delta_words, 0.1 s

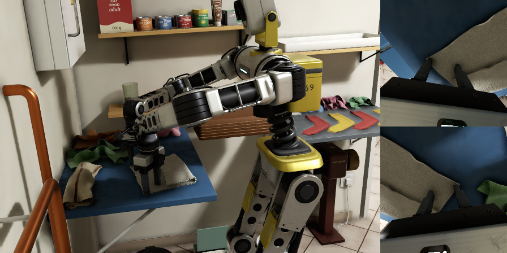R -217 565 1308, 0 100 0, -91 0 42, 48. L -153 572 1132, 0 100 0, 47 0 88, 55. Base. Camera 588, -2 31 95, 100 5 0

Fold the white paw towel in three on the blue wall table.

R down 5 tipaway 0 L down 2 tipaway 0
